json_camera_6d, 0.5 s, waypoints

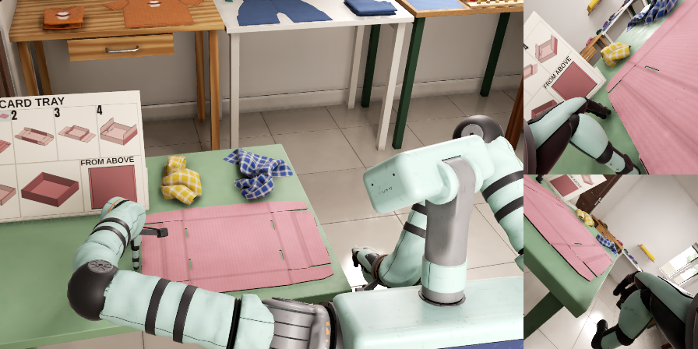R 216 228 1350, -10 63 77, -24 -77 60, 30, tips 13 10 91, 13 68 91, 5 37 63. L -295 176 1414, -3 82 57, 23 56 -79, 81, tips 13 10 103, 18 -88 105, 3 -90 105. Base. Camera 972, 3 -82 -57
{"right": {"position": [0.216, 0.228, 1.350], "rotation": [-0.967, 0.122, -0.224, -0.236, -0.766, 0.599], "gripper": 0.030, "thumb": [0.013, 0.010, 0.091], "index": [0.013, 0.068, 0.091], "middle": [0.005, 0.037, 0.063]}, "left": {"position": [-0.295, 0.176, 1.414], "rotation": [0.973, -0.111, 0.204, 0.230, 0.564, -0.793], "gripper": 0.081, "thumb": [0.013, 0.010, 0.103], "index": [0.018, -0.088, 0.105], "middle": [0.003, -0.090, 0.105]}, "base": [0.000, 0.000, 0.000]}

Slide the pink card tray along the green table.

{"right": {"position": [0.216, 0.229, 1.350], "rotation": [-0.967, 0.122, -0.224, -0.235, -0.766, 0.599], "gripper": 0.030, "thumb": [0.012, 0.010, 0.091], "index": [0.013, 0.068, 0.091], "middle": [0.005, 0.037, 0.063]}, "left": {"position": [-0.296, 0.175, 1.414], "rotation": [0.973, -0.111, 0.204, 0.231, 0.563, -0.793], "gripper": 0.081, "thumb": [0.013, 0.010, 0.103], "index": [0.018, -0.090, 0.104], "middle": [0.003, -0.089, 0.105]}, "base": [0.000, 0.000, 0.000]}
